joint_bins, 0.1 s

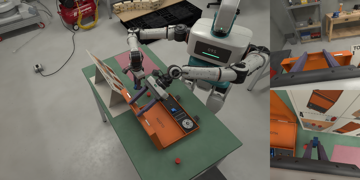R joints 79 67 -69 106 -91 101 67, 430 -350 96, 0 0 -100, -47 -88 0, 19. L joints 106 -10 -94 50 69 -48 45, 696 -189 291, 74 -41 -53, -48 -88 0, 70. Torso joints 292. Base. Camera 1128 135 1087, -51 -37 -77, -53 84 -5

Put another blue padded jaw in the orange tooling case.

128 128 128 128 128 128 128 0 127 129 128 129 128 129 127 175 128 128 128 128
